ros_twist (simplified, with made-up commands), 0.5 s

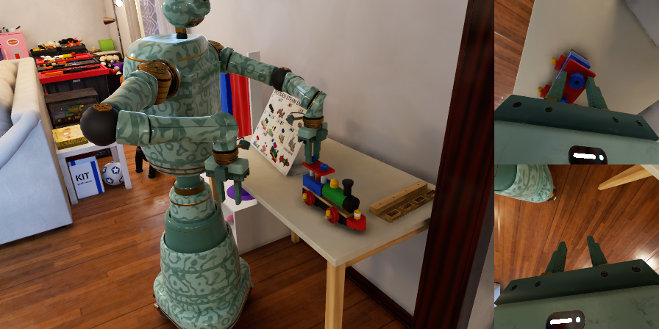R 322 -372 181, 0 1 -100, 99 -11 0, 39. L 505 -18 159, 0 1 -100, 47 88 0, 37. Base. Camera 657 -1221 711, -28 86 -43, 96 28 -6

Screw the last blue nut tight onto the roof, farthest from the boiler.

right_twist: {linear: {x: 0.000, y: 0.000, z: 0.000}, angular: {x: 0.00, y: 0.00, z: 0.00}}
right_gripper: {position: 0.039}
left_twist: {linear: {x: 0.001, y: 0.000, z: 0.002}, angular: {x: 0.00, y: -0.01, z: 2.05}}
left_gripper: {position: 0.037}
cmd_vel: {linear: {x: 0.000, y: 0.000}, angular: {z: 0.000}}
